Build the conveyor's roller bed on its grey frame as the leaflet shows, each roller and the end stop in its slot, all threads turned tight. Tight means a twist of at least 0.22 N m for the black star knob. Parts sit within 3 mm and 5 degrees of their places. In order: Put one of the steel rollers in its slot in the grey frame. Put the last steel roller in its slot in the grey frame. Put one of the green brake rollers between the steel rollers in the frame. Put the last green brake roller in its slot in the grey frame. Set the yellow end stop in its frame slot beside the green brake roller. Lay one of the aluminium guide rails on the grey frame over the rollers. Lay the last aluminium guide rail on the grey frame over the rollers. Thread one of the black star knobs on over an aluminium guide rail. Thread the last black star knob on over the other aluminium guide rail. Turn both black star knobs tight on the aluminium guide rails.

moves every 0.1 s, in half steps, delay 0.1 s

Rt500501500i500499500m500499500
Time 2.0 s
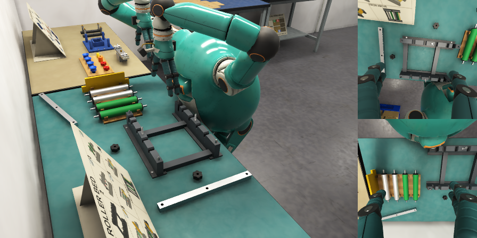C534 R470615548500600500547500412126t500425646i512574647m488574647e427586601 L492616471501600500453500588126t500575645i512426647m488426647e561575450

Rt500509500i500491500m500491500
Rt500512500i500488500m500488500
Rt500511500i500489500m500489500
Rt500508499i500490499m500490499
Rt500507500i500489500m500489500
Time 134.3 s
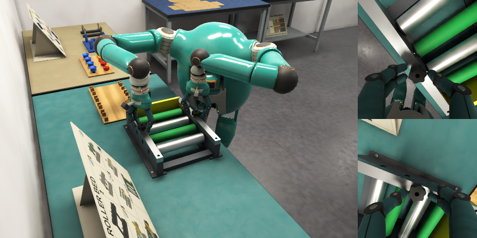C534 R472667481500600500412500547041t500471646i512529646m488528647e431615544 L524668506500600500400500500041t500530646i512472647m488471646e592614476

R500500500502396500500 L500500500500392500500
R500500500500396500500 L500500500502392500500
R500500500500394500500 L500500500502392500500e503478504
R500500500500394500500 L500498500500390500500
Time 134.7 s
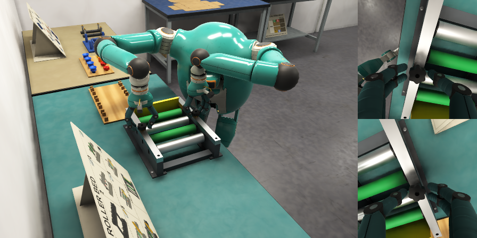C534 R472667481500600500402500480041t500471646i512529646m488528647e431615544 L524669506500600500425500434041t500530646i512472647m488471646e593612476

R500500500500396500500 L500500500500390500500
R500500500500396502500 L500500500502392500500
R500500500500394502500t500505500i500496500m500496500e502500498 L500500500502392500500t500495500i500504500m500503501
R502500500500394500500t500506500m500495500 L500500500500392500500i500505500m500504501
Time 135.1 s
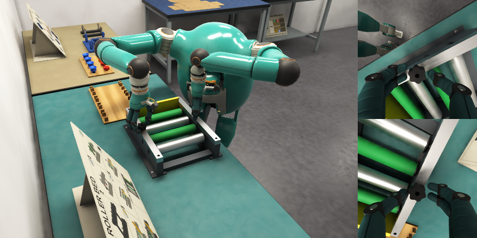C534 R472667481500600500455500410040t500471646i512528646m488528647e431617544 L524668506500600500508500400040t500529646i512472647m488472646e593607477

R500500500502402500500i500496500m500495500 L500500500500398500500t500494500i500505500m500505500
R500500500502440500500t500506500i500496500m500495500 L500500500500436500500t500494500i500505500m500506500
R500500498500480500500t500501499i500496500m500495500 L500500500500478500500t500497500i500505500m500506500
Rt500500499i500496500m500495500 Lt500500499i500505500m500505500
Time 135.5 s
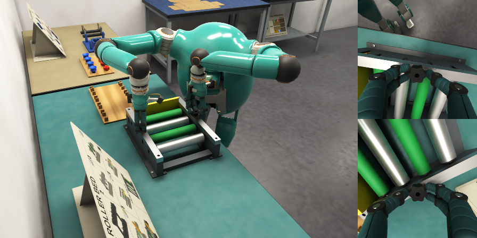C534 R472667481500600500501500400030t500476646i512523646m488522647e431618544 L524668506500600499554499416030t500524646i512478647m488477647e593605477

Ri500496500m500501500 Lt500498499i500501499m500501499
Rt500501500i500499500m500501500 Lt500485495i500509497m500509497
R500500500500508500500t500513496i500493498m500491497 L500500500500508500500t500473489i500517493m500517493
R500500500500544500500t500524491i500485495m500482494 L500500500500546500500t500466483i500524490m500524490
R500500500500584500500t500521492i500486495m500484495 L500500500500588500500t500468484e504506497
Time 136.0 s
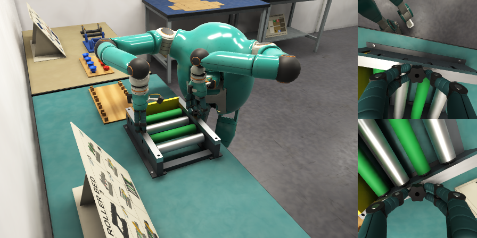C534 R472667481500600500494500400028t500476645i512521646m488521646e431618544 L524668506500600500548499412026t500522645i512479646m488479646e593606477

R500500500498602500500t500521492i500486495 L500498502500606500500
R500500500498604500500t500522491i500484494m500484494 L500498502500610500500t500470485
R500498500500604500500t500524490i500483494m500482494e500490502 L500498502500610500500
R500498500500606498500t500527488i500481493m500480492 L500498502498610500500
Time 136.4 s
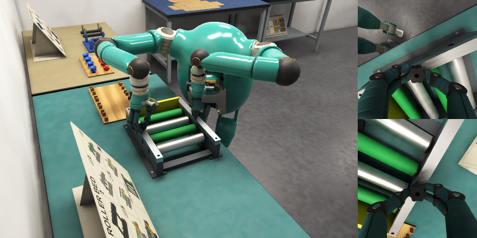C534 R472667481500600500427500431026t500477645i512520646m488520646e431616544 L524669506500600500472500404025t500521645i512479646m488480646e593609476

R500500500498606500500 L502498502498610500500
R500500500500606500500t500530485i500478491m500478490 L502498502498610500500
R498498500500606500500 L502500502498610500500
R498498500500604500500m500478491e500490502 L502498500498610500500e500508498
